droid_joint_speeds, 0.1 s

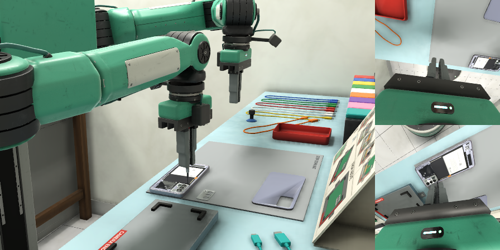R joints 82 32 -83 112 -96 94 93, 509 -84 61, 1 1 -100, 23 97 1, 8. L joints 101 47 -94 114 98 -91 66, 519 199 132, 0 0 -100, -1 -100 0, 8. Torso joints 527. Base. Camera 807 -786 337, -38 89 -26, 92 39 0

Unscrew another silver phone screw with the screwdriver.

[0.06, 0.04, -0.04, 0.06, -0.01, -0.07, -2.19, 1.00, 0.00, 0.00, 0.00, 0.00, 0.00, 0.00, 0.00, 0.92, 0.000, 0.000, 0.000, 0.00]
